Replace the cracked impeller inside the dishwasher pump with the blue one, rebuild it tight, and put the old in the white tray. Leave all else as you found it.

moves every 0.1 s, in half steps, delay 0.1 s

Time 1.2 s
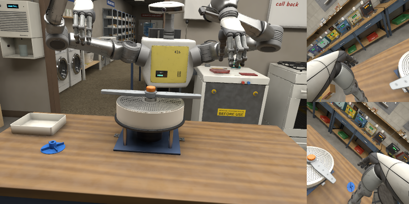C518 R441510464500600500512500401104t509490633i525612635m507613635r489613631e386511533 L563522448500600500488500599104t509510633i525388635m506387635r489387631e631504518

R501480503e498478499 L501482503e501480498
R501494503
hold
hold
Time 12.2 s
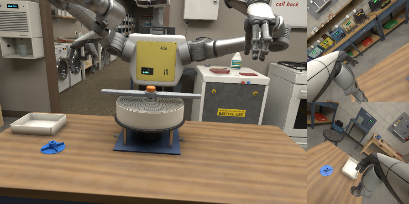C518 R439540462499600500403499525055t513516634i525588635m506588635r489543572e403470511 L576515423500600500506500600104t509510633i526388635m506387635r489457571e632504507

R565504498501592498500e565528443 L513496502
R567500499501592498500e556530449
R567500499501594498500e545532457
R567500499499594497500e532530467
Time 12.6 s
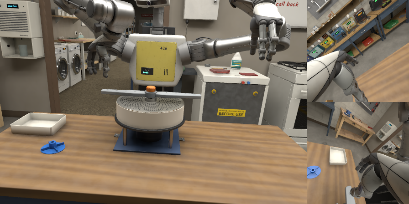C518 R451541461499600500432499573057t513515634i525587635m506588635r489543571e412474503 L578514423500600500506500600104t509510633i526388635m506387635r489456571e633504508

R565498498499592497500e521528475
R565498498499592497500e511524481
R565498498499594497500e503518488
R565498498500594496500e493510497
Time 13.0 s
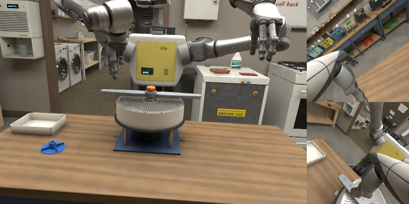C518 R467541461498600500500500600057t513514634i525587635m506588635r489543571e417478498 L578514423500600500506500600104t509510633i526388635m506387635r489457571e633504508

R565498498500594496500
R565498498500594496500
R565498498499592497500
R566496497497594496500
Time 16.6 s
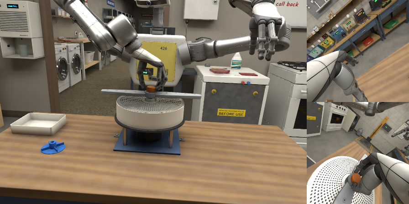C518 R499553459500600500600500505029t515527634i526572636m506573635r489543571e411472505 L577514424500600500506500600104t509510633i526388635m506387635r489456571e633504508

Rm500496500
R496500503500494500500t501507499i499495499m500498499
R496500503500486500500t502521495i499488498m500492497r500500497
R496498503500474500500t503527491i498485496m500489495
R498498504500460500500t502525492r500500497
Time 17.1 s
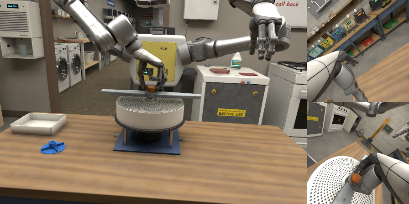C518 R499553459500600500599500512026t515529634i526571635m506571635r489543570e411474503 L577514424500600500506500600104t509510633i526388635m506387635r489456571e633504508

R499498502500430500500t502527491i498484495m500487495r500500497
R498498504500404500500t503529489i498482494m500485494r500500497
R498498504500390500500t503533487i497481493m500484493r500500497e584546445
R500498504500386500500t503534486i497481493m500483493r500501497
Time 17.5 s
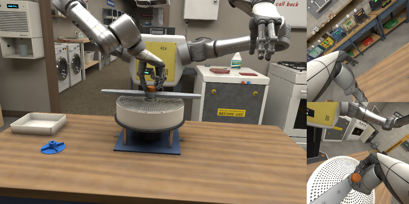C518 R499553458500600500585500552024t515530634i526570635m506571635r489543567e417480497 L577514423500600500506500600104t509510633i526388635m506387635r489456571e633504508

R500498504499386502500t503534486r500501497
R500498504499386502500t503534486r500501497
R500498504499388502500t503534486r500501497e604516482
R499498506499386502500t503535486
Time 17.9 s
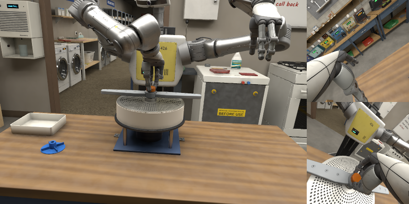C518 R499553458501600500521500598024t515530634i527570635m506570635r489545563e435487489 L577514423500600500506500600104t509510633i526388635m506387635r489456571e633504508

R499498506497386501500t503535486i496482494r500501499
R499498506499388502500t503535486r500502499e574476513
R499498506499388502500t503535486e564456524
R499498506497388501500t503535486m500485494e553442532
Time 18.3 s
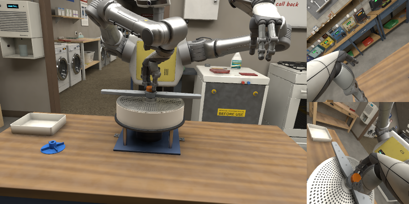C518 R499553458501600501445500583024t515530634i526569635m506570634r489546561e451484489 L577514423500600500506500600104t509510633i526388635m506387635r489456571e633504508

R499498506497386501500t503535486e534438536
R497498505497386501500t503535486
R497500505497386501500t503535486e491452529
R497500505498386499500t503535486i497481493
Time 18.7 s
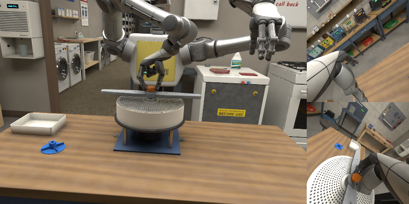C518 R499552458500600501400500509024t515530634i526570635m507570635r489547560e456470498 L578514424500600500506500600104t509510633i526388635m506387635r489456571e633504508

R497500505500386500500t503535486
R497500505500388500500t503535486
R497500505498388499500t503535486
R497500505499386497500t503535486
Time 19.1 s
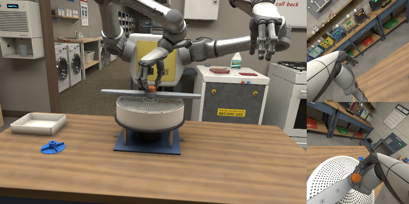C518 R499552458499600501424500435024t515530634i527569635m507570635r489547560e444463502 L577514424500600500506500600104t509510633i526388635m506387635r489457571e633504508

R496498505499386497500t503535486
R497498505499386497500t504535486
R497500505501386498500t504535486
R497498505501390498500t504535486e384552506
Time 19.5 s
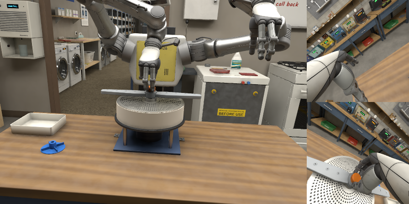C518 R499552458499600500494500400024t515530634i527569635m507571635r489547560e421467504 L577514424500600500506500600104t509510633i526388635m506387635r489456571e633504508

R496498505500408496500t504534486
R496498505500430496500t504535486
R498498504499452497500t504534486i495481493
R498498504501470498500t504534486
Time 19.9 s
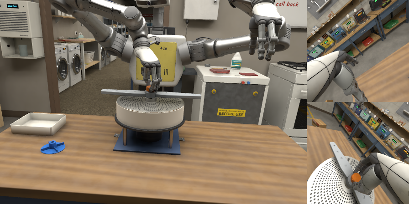C518 R499552458499600500547500412024t515530634i527569635m507571635r489547560e408474505 L577514423500600500506500600104t509510633i526388635m506387635r489456571e633504508

R497498505501486498500t504535486
Rt504535486e496504500
Rt504534486
R496498503501500498500t504534486i497480493
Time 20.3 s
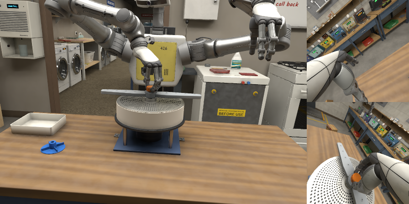C518 R499552458499600499559500419024t515530634i526570635m507571635r489547560e404478504 L577514423500600500506500600104t509510633i526388635m506387635r489456571e633504508

Rt504534486
Rt504535486
Rt503527491i497485495m499488495
Rt501509498i499495499m500496499
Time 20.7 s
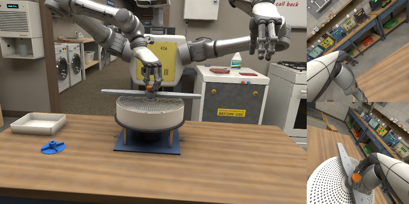C518 R499552458499600499559500419025t515530634i527570635m507571635r489547560e404478505 L577514424500600500506500600104t509510633i526388635m506387635r489457571e633504508

R497498505501502498500t500499500i499500500m500501500
R497498505501504498500i500501500
R498500504500508500500t500499500
R498500504500518500500i500500499m500500499
R498498504500534500500t500497500i499502500m500502500
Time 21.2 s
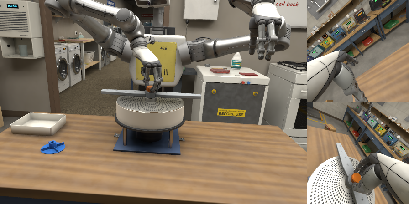C518 R499552458500600500554500416029t515528634i527572635m507573635r489547560e406476505 L577514423500600500506500600104t509510633i526388635m506387635r489457571e633504508

R498498504500564500500t499493500i499506500m500506500r500498503
R498498504502594501500t499492500i499511500m500511500r500497507e597442496
R500498504499610502500i499508500m500507500r500497507
R501498503499614502500i499504500m500503500r500498507
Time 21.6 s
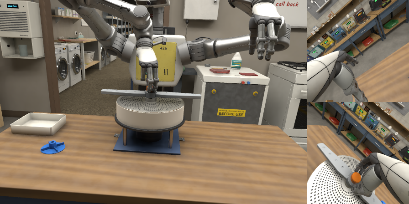C518 R499552459500600501498501400046t514520634i526582635m507583635r489544566e422466505 L577514424500600500506500600104t509510633i526388635m506387635r489456571e633504508

R501498503499614502500i500499500
R499498502501614503500i500499500r500500503e617496483
R496500503501614503500
R498498504501614503500r500500501
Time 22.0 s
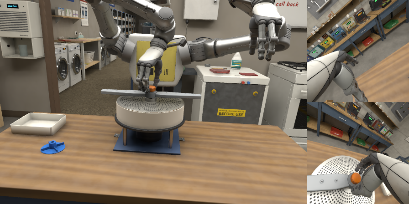C518 R499552458501600501433501426046t513519634i526582635m507582635r489543570e439464502 L577514423500600500506500600104t509510633i526388635m506387635r489456571e633504508

R500500504501614503500
R501500503501614503500e564544473
R499500502502614501500
R499500502500614500500
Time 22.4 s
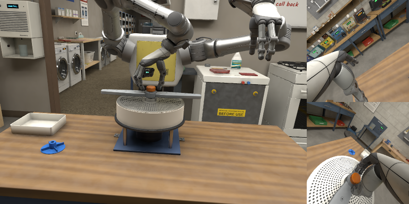C518 R499552459500600500400500508046t513519634i526582635m507582635r489543571e456472497 L578514423500600500506500600104t509510633i526388635m506387635r489456571e633504508

R499500502500612500500
R496500503501614498500e496550471
R496500503501614498500
R497498501501614498500
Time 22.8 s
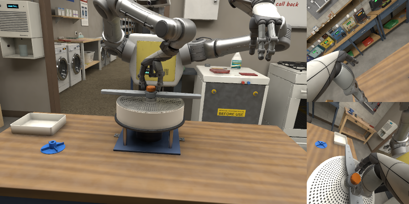C518 R499552459500600500437500577046t513519634i526582635m507582635r489543571e455480492 L577514423500600500506500600104t509510633i526388635m506387635r489456571e633504508

R497498501501614498500e447526485
R497498501501614498500
R496498503501614498500
R496498503502614496500e410490512
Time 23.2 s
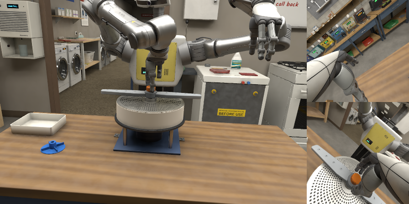C518 R499552459499600500512500599046t513519634i525582635m507582635r489543571e441482490 L577514423500600500506500600104t509510633i526388635m506387635r489456571e633504508

R496498503500614496500
R499498502499614497500
R499498502499614497500
R497496501499612497500e425458550
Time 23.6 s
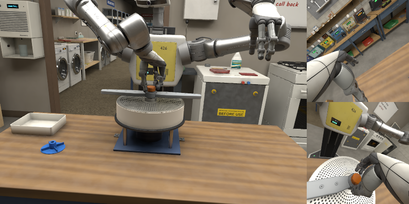C518 R499553459499600500580501560046t513519634i525582635m507582635r489543571e423476497 L577514424500600500506500600104t509510633i526388635m506387635r489457571e633504508

R496496503497594496500
R496496503497570496500
R497498501499546497500
R498498499499528497500
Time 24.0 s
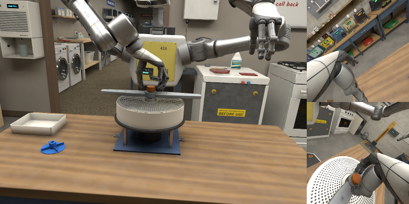C518 R499552459500600500599500511046t513519634i525582635m507582635r489543571e415468505 L577514424500600500506500600104t509510633i526388635m506387635r489456571e633504508

R499498502498514499500
R498498504
R498498504
hold
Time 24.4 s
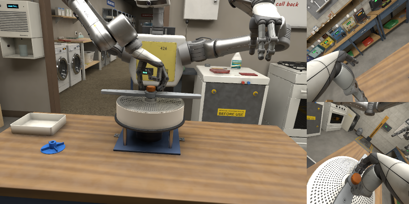C518 R499552459500600500600500505046t513519634i526582635m507582635r489543571e414467507 L577514424500600500506500600104t509510633i526388635m506387635r489456571e633504508

Rt500502500i500498500m500499500
Rt501505500i500495500m500495500
R499498502500498500500i500495500
Rt501504500i500495500m500495500
R499498502500498500500t501504500i500495500m500495500
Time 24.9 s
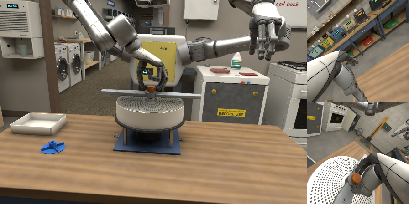C518 R499552459500600500600500506038t514523634i525577635m507578635r489543571e415467506 L577514423500600500506500600104t509510633i526388635m506387635r489456571e633504508

Ri500495500
R498498504498496499500t501504500i500495500m500495500
R498498504498494499500t501504500i500495500m500495500
R496498503500490500500t500499500i500499500
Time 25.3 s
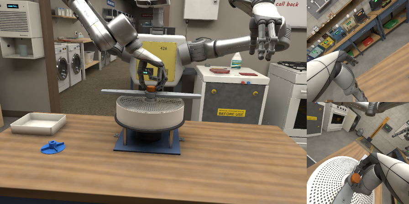C518 R499552458500600499600500508029t515527634i526572636m507572635r489543571e414468506 L577514423500600500506500600104t509510633i526388635m506387635r489456571e633504508

R496498503500478500500t500503499i500497499m500499499
R496500503500460500500t501512497i499494498m500496498r500501498
R498500504500430500500t502519495i499490497m500492497r500500497
R498498504500404500500t501518495r500500497e562548446
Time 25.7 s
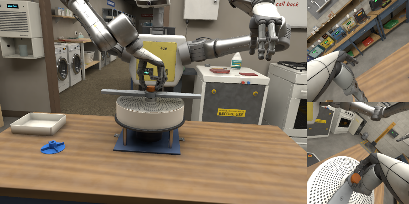C518 R499552459500600499596500529027t515528634i526571635m507572635r489544570e417473501 L577514424500600500506500600104t509510633i526388635m506387635r489456571e633504508

R499498502500390500500t501518495i498490497m500491497r500500497
R498498504500388500500t501520495i498489497m499490496r500500497
R498498504499388502500t501520495r500500497
R498498504499388502500t501520494r500501497e603530470
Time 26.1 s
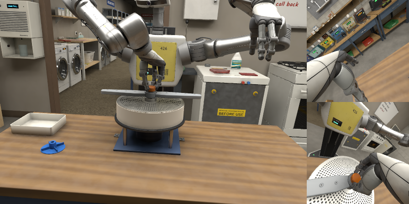C518 R499552458501600500549500587025t515529634i526570635m506571635r489544566e433481492 L577514423500600500506500600104t509510633i526388635m506387635r489457571e633504508

R500498504499388502500t501520494r500501497
R500498504499388502500t501520494r500501497
R500498504499388502500t501520494r500501497e582500500
R500498504498388504500t501520494m500492497
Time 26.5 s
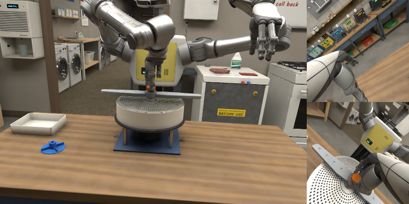C518 R499552458502600501472500596025t515529634i526570635m506570635r489545562e450483490 L577514423500600500506500600104t509510633i526388635m506387635r489456571e633504508

R500498504496388503500t501520494r500501499
R499498506497386501500t501520494r500501499
R499500506497386501500t501520494e519458525
R499500506497386501500t501520494
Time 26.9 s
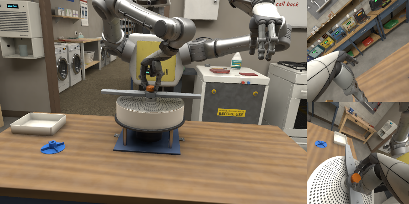C518 R499552458501600501417500555025t515529634i526570635m506570635r489546561e456478493 L577514423500600500506500600104t509510633i526388635m506387635r489456571e633504508

R499498506498388499500t501520494
R497498505500386500500t501520494e468458525
R497500505498386499500t501520494
R499498506498386499500t501520494
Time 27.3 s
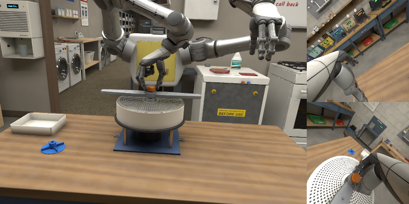C518 R499552458499600501405500469025t515529634i526570635m506570635r489546560e450467499 L577514423500600500506500600104t509510633i526388635m506387635r489456571e633504508

R497498505498388499500t500520494
R497500505499388497500t500519495e410490516
R497498505499386497500t500519495
R497498505501386498500t500519495
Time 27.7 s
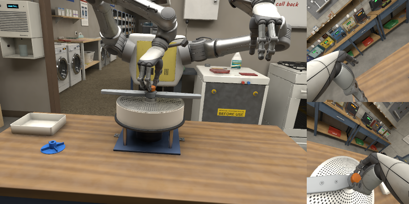C518 R499552458499600500456500410025t515529634i526570635m506571635r489546560e432464503 L577514424500600500506500600104t509510633i526388635m506387635r489457571e633504508

R497500505501386498500t500519495e380536509
R497498505500390496500t500519495
R497498505500406496500t500519494
R496498505500430496500t500519494
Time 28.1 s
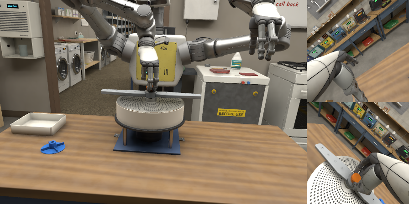C518 R499552458498600500523501403025t515529634i526570635m506571635r489546560e415469504 L577514423500600500506500600104t509510633i526388635m506387635r489456571e633504508

R498498504499454497500t500519495
R498498504499472497500t500519495
R498498504501486498500t499519495
Rt499519494m501491497
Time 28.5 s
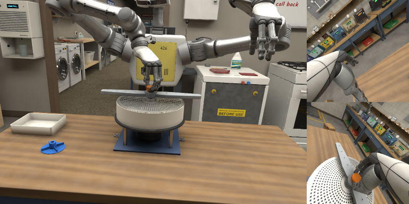C518 R499552458499600499557500418025t515529634i526571635m506571635r489546560e405477504 L577514424500600500506500600104t509510633i526388635m506387635r489456571e633504508

Rt499519494
Rt499519494
Rt499519494
Rt499519494
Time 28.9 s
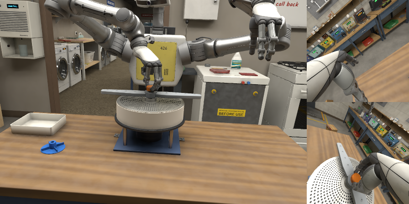C518 R499552458499600500559500419025t515529634i526571635m507571635r489546560e404478504 L577514423500600500506500600104t509510633i526388635m506387635r489456571e633504508

Rt499510498i499494499m500495499
Rt500500501i500500501m500499500
R497498505501502498500t500499500i500501500m500501500
R497500505501504498500e506494501
R498500504500512500500t500499499i500501499m500501499e513486502
R498498504499524502500
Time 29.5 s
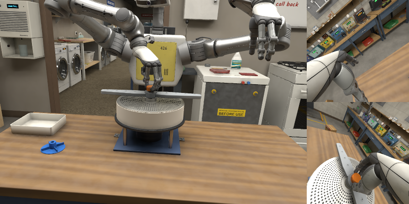C518 R499552458500600500555500417029t515528634i526573636m507573635r489546560e405476505 L577514423500600500506500600104t509510633i526388635m506387635r489456571e633504508

R498498504500548500500t499495500i500505500m500504500r500500501
R498500504500580500500t499492500i499510500m500509500r500498505
R499500502499604502500t499494500i499510499r500499506
R502498501499614502500i499505500m500505500r500499506e625454490
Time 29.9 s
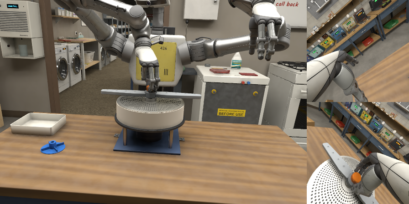C518 R499552459500600501508501400044t514521634i526582635m507581635r489545564e418468504 L577514424500600500506500600104t509510633i526388635m506387635r489457571e633504508

R502496501499616502500i499500500m500501500r500499506
R499498502501614503500i500498500m500499500r500499505
R496498503501614503500
R496498503501614503500e601516480
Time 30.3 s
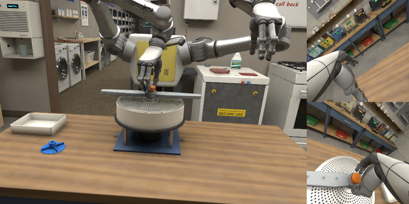C518 R499552458501600500433501426045t514520634i525582635m507582635r489544570e441464502 L578514424500600500506500600104t509510633i526388635m506387635r489456571e633504508

R498498504501614503500
R501498503501614503500
R501500503501614503500
R499500502502614501500
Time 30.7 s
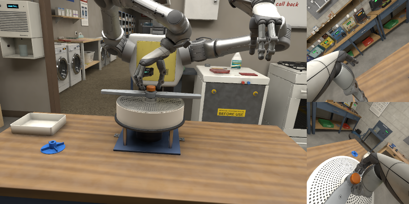C518 R499552459500600500400500497045t514520634i526581635m507582635r489544571e455471497 L578514424500600500506500600104t509510633i526388635m506387635r489456571e633504508

R496500503500614500500e521552470
R496500503501614498500
R498498504501614498500
R499500502501614498500e475544474
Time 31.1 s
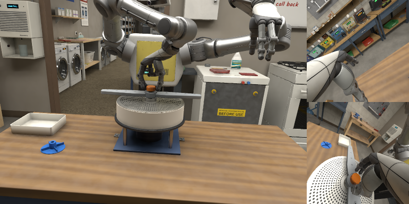C518 R499552459500600500429500571045t514520634i526581635m507582635r489544571e455480492 L577514423500600500506500600104t509510633i526388635m506387635r489456571e633504508

R497500501501612498500
R497500501501614498500
R496498503501614498500e426508497
R496498503502616496500
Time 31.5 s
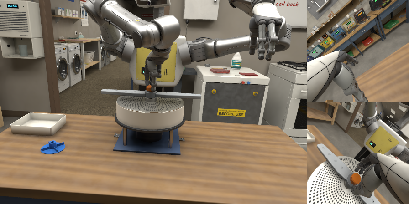C518 R499552459499600499502501600045t514520634i526581635m507582635r489544571e443483490 L577514423500600500506500600104t509510633i526388635m506387635r489457571e633504508

R497496501502614496500e409484518
R497496501499614497500
R497496501499616497500
R496498503499616497500e415460548
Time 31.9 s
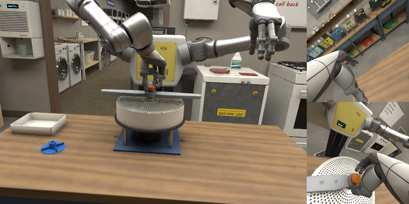C518 R499552459498600500574501567045t514520634i526581635m507582635r489544571e425477496 L577514423500600500506500600104t509510633i526388635m506387635r489456571e633504508

R497496501500602496500
R497496501499582497500
R497498501497558496500
R497498501497536496500
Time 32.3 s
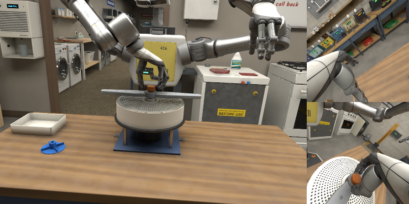C518 R499552459499600500599501514045t514520634i526581635m507582635r489544571e415469505 L577514424500600500506500600104t509510633i526388635m506387635r489456571e633504508

R497498501499520497500
hold
hold
hold
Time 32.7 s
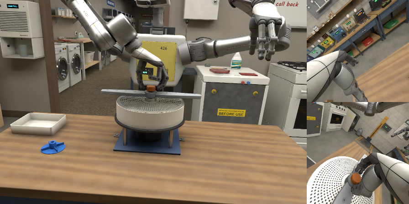C518 R499552458500600500600500505045t514520634i526581635m507581635r489544571e414468506 L577514423500600500506500600104t509510633i526388635m506387635r489456571e633504508

Rt500502500i500498500m500497500
R499498502t501504500i500496500m500495500
R499498502500498500500
Rt501503500i500496500m500495500
R498498504500498500500t500503500i500496500m500496500
R498498504500496500500m500496500
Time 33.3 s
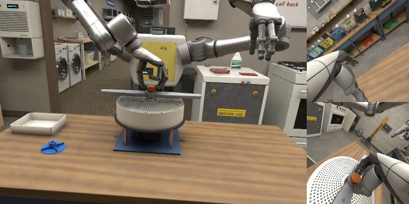C518 R499552458500600500600500506037t514524634i526577635m507576635r489544571e414468506 L577514423500600500506500600104t509510633i526388635m506387635r489456571e633504508

R498498504500494500500t500503500i500496500m500496500
R498498504498490499500t500503500i500496500m500496500
R499498502498478499500t500503500m500501500
R497498501500460500500t500499500i500496500m500501500
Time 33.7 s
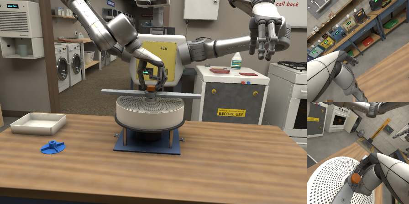C518 R499552459500600500599500512029t515526634i526572635m507572635r489544571e414469505 L577514423500600500506500600104t509510633i526388635m506387635r489456571e633504508

R497500501500430500500t500501500i500501500m500499500
R499500502500404500500t501509498i499497499m499494498r500500499e561548447
R499500502500390500500t501517496i499493498m499490497r500500497
R498498504499388502500t502521494i499489497m499489496
